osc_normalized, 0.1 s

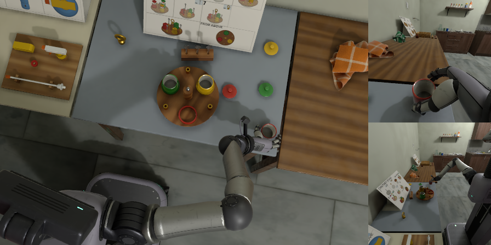R 447 -526 55, 66 -23 -72, -32 -95 0, 65, tips 13 0 104, 20 78 105, 6 77 105, -8 34 55. Base. Camera 159 -289 1411, 19 4 -98, 20 -98 0

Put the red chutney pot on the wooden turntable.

[0.002, -0.001, -0.009, 0.000, 0.000, 0.000, -0.35, 0.000, 0.000, 0.000, 0.000, 0.000, 0.000, 0.000, 0.000, 0.000, 0.000, 0.000, 0.000, 0.000, 0.000, 0.000]
